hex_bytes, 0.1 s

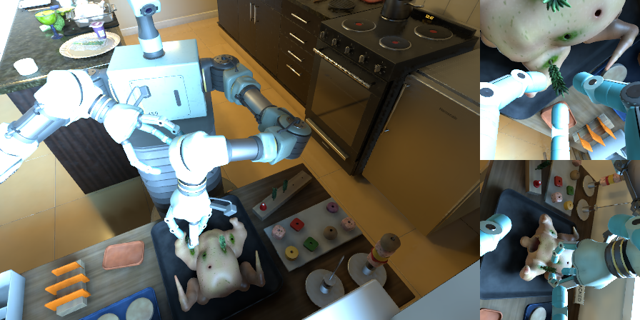R -190 458 463, 77 62 -17, 17 -45 -88, 100, tips 0 -58 147, 50 29 147, -50 29 147. L -144 605 311, -17 96 -24, 31 -18 -93, 30, tips 0 23 146, 20 -12 146, -20 -12 146. Base. Camera 739, -3 74 68, 100 4 0

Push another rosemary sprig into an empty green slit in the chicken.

8008008008008008004B580080080080080080080080080089A7C77687F08007B9C89800800800800800800800800800800800800
